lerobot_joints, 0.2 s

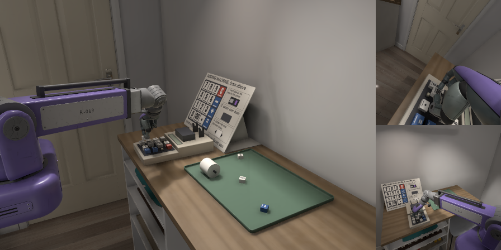R joints -24 84 33 36 -71 -67, 498 318 81, -8 0 -100, 10 99 -1, 0, tips 18 33 104, 18 62 105, 7 33 70, -8 29 64, -17 31 56. Torso joints 695. Base. Camera 163 -818 558, 40 85 -34, 90 -44 -4
{"j1.pos": -23.6, "j2.pos": 84.0, "j3.pos": 32.7, "j4.pos": 35.7, "j5.pos": -71.4, "j6.pos": -66.9, "grip.pos": 0, "thumb_x.pos": 18.4, "thumb_y.pos": 32.6, "thumb_z.pos": 104.1, "index_x.pos": 18.3, "index_y.pos": 61.9, "index_z.pos": 104.8, "middle_x.pos": 6.7, "middle_y.pos": 32.7, "middle_z.pos": 69.9, "ring_x.pos": -7.7, "ring_y.pos": 28.7, "ring_z.pos": 64.4, "little_x.pos": -16.7, "little_y.pos": 31.2, "little_z.pos": 56.2, "t1.pos": 694.6, "forward.pos": 0.0, "left.pos": 0.0, "turn_left.pos": 0.0}

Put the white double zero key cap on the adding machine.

{"j1.pos": -24.2, "j2.pos": 82.0, "j3.pos": 39.5, "j4.pos": 37.1, "j5.pos": -71.0, "j6.pos": -69.1, "grip.pos": 0, "thumb_x.pos": 17.9, "thumb_y.pos": 35.2, "thumb_z.pos": 101.9, "index_x.pos": 19.4, "index_y.pos": 55.7, "index_z.pos": 101.6, "middle_x.pos": 6.7, "middle_y.pos": 32.8, "middle_z.pos": 69.9, "ring_x.pos": -8.0, "ring_y.pos": 29.0, "ring_z.pos": 63.4, "little_x.pos": -16.9, "little_y.pos": 31.2, "little_z.pos": 56.7, "t1.pos": 694.6, "forward.pos": 0.0, "left.pos": 0.0, "turn_left.pos": 0.0}
